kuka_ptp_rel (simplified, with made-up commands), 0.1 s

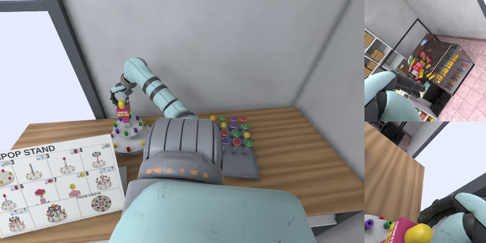R joints -3 49 45 81 82 -94 2, 316 -678 233, 1 -2 -100, 98 -21 1, 36, tips 12 15 105, 20 63 105, 6 64 105. L joints 105 90 -62 108 131 -108 80, 414 292 606, 0 0 -100, -100 0 0, 81, tips 13 10 103, 18 -89 104, 3 -90 105. Torso joints 431. Base. Head -85 44. Camera -1 -83 718, 6 -72 -69, -100 -9 0

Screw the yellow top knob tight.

R: PTP_REL {A1 2.40, A2 1.90, A3 -0.46, A4 -5.47, A5 5.56, A6 -4.83, A7 -8.02}
R: GRIP(28.6)
R: SET_thumb({thumb_x 0.0, thumb_y 3.0, thumb_z 0.0})
R: SET_index({index_x 0.0, index_y -2.0, index_z 0.5})
R: SET_middle({middle_x 0.0, middle_y -3.0, middle_z 0.0})
L: PTP_REL {A1 -0.06, A2 0.07, A3 0.01, A4 0.08, A5 -0.03, A6 0.07, A7 -0.03}
